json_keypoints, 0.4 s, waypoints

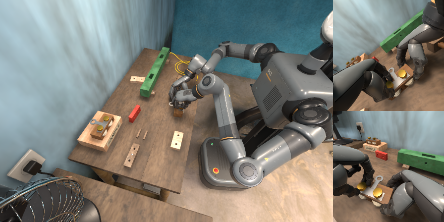R 529 -56 29, -13 56 -82, 99 2 -15, 43, tips 16 17 123, 26 76 125, 6 77 125, -14 43 56. L 521 19 58, 0 -1 -100, -99 15 0, 18, tips 15 -30 124, 25 -64 125, 6 -64 125, -13 -40 67. Base. Camera 608 555 674, -1 -62 -78, -100 -6 6
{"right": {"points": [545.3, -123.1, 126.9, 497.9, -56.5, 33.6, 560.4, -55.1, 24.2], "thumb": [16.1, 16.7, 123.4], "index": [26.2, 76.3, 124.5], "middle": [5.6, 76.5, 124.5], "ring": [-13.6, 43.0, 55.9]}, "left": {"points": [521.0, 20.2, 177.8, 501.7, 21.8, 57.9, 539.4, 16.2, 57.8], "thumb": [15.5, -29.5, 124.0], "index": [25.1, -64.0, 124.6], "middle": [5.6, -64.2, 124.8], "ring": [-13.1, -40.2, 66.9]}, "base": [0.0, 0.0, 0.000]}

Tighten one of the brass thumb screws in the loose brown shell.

{"right": {"points": [545.5, -123.0, 126.8, 505.2, -56.1, 32.5, 552.9, -55.1, 25.2], "thumb": [18.4, 40.7, 118.5], "index": [25.2, 65.6, 122.7], "middle": [5.6, 63.7, 121.4], "ring": [-13.5, 43.1, 55.8]}, "left": {"points": [521.2, 19.7, 177.1, 513.9, 27.9, 57.2, 526.9, 11.7, 57.1], "thumb": [17.9, -45.9, 118.5], "index": [24.5, -57.7, 122.5], "middle": [5.6, -58.2, 122.1], "ring": [-13.1, -40.2, 64.5]}}
